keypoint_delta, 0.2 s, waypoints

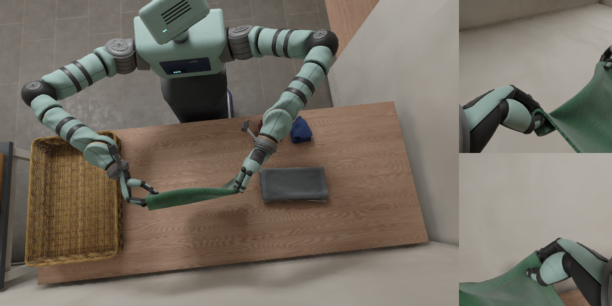R -225 724 22, 96 21 -17, -16 -4 -99, 0, tips 13 35 103, 18 47 105, 3 46 104. L 19 683 45, -37 61 -70, 28 79 55, 0, tips 14 -35 103, 19 -48 105, 3 -47 104. Base. Camera 1186, -1 98 20, 100 1 0

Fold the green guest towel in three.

R500500500500500500500500500t502515493i499488495m500496498 L500500500t501486494i499511496m500504498 B500500500
